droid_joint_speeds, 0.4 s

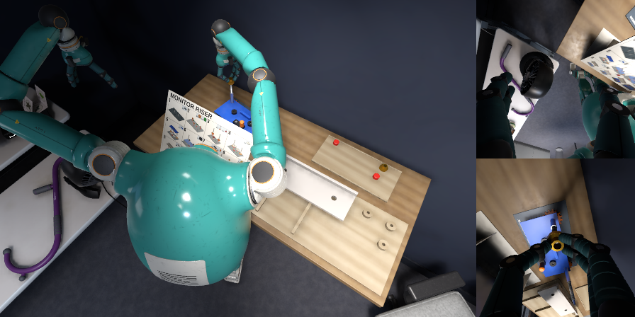R joints 115 21 -85 39 -78 95 -90, 603 -30 1042, 2 -9 -100, 67 -74 8, 11, tips 0 -14 145, 12 13 146, -12 17 148. L joints 148 104 -102 104 -61 115 -58, 332 410 1216, -1 -1 -100, 0 -100 1, 126, tips 0 75 145, 12 -74 147, -12 -74 147. Torso joints 466. Base. Camera -335 -225 1876, 53 10 -84, 14 -99 -3

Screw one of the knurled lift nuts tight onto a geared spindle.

[-0.01, -0.02, 0.00, -0.02, -0.01, -0.01, -0.01, 1.00, 0.000, 0.004, 0.002, 0.000, -0.007, -0.002, 0.000, 0.010, 0.007, 0.00, 0.00, 0.00, 0.00, 0.00, 0.00, 0.00, 0.00, 0.000, 0.000, 0.000, 0.000, 0.000, 0.000, 0.000, 0.000, 0.000, 0.000, 0.000, 0.000, 0.000]
